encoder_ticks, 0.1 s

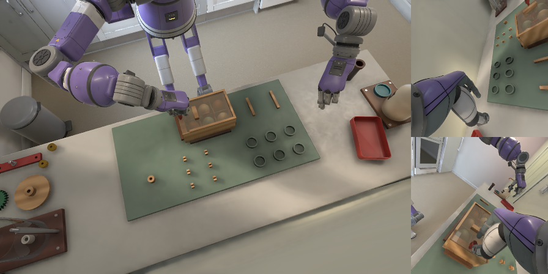R joints 110 47 -74 101 108 -70 -39, 487 -87 135, 1 0 -100, 1 100 0, 9, tips 16 30 124, 16 63 125, 7 44 66, -10 42 59. L joints 140 64 -110 80 109 -51 -44, 617 362 177, 24 20 -95, -64 76 0, 25, tips 16 -19 124, 15 -74 125, 6 -43 74, -10 -40 66. Torso joints 397. Base. Camera 888 -88 825, -38 8 -92, 30 95 -4
3301,2578,1203,3193,3277,1247,1606,9,16,30,124,16,63,125,7,44,66,-10,42,59,3640,2771,798,2961,3293,1467,1543,25,16,-19,124,15,-74,125,6,-43,74,-10,-40,66,397,0,0,2048

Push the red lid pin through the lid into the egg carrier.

3301,2578,1203,3194,3276,1248,1606,10,15,30,124,16,64,125,7,42,71,-10,41,65,3639,2771,799,2961,3294,1467,1543,25,15,-19,124,15,-74,125,6,-44,74,-10,-40,66,397,0,0,2048
